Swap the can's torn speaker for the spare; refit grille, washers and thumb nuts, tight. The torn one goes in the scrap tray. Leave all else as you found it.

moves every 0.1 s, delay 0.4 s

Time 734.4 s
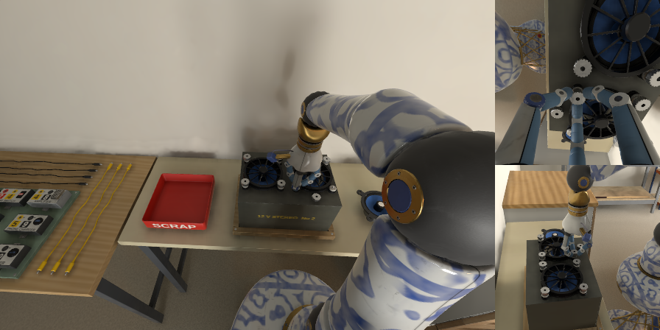C547 R540626350500600500531500595019t500483646i515509646m484509646e542534274

R500501500500439500500
R500500500500438500500
R500500500500438500500
R500501500501438500500
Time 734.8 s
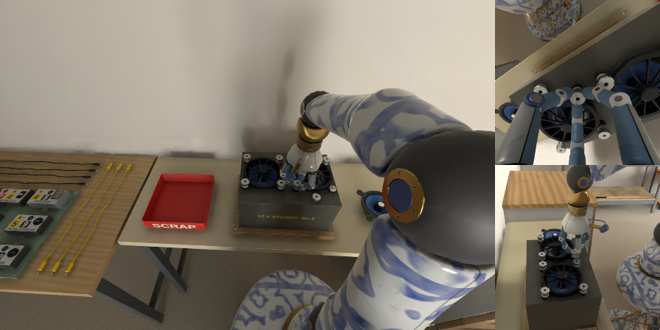C547 R540626350500600500455500589019t500483646i515509646m484509646e542534274

R500501500501438500500i489491494m514495494
R500500500500439499500
R499501500500440499500
R500501500500447500500
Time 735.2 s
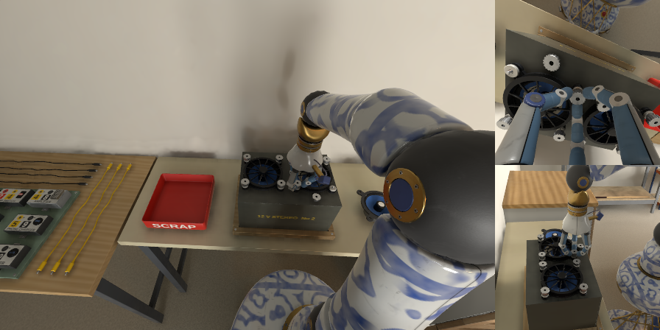C547 R540626350500600500402500521019t500483646i515509646m484509646e542534274

R500501500500457500500
R500501500500475500500
R500501499500491500500
hold
